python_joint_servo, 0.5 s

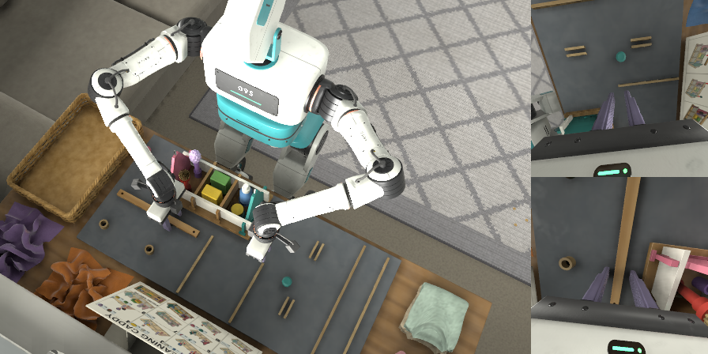R joints 100 19 -116 90 -80 67 -24, 477 -78 25, 0 0 -100, -100 -1 0, 48. L joints 121 44 -125 103 -71 74 -39, 461 239 128, 0 0 -100, 100 3 0, 24. Torso joints 290. Base. Camera 904 443 1583, -40 -20 -89, -49 87 3
right.servo_j([1.742, 0.329, -2.033, 1.562, -1.396, 1.171, -0.420])
right.gripper.move(0.048)
left.servo_j([2.107, 0.777, -2.180, 1.798, -1.245, 1.290, -0.684])
left.gripper.move(0.024)
torso.move(0.290)
base.move(0.000, 0.000, 0.000)

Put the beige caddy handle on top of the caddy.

right.servo_j([1.743, 0.330, -2.032, 1.561, -1.395, 1.173, -0.423])
right.gripper.move(0.010)
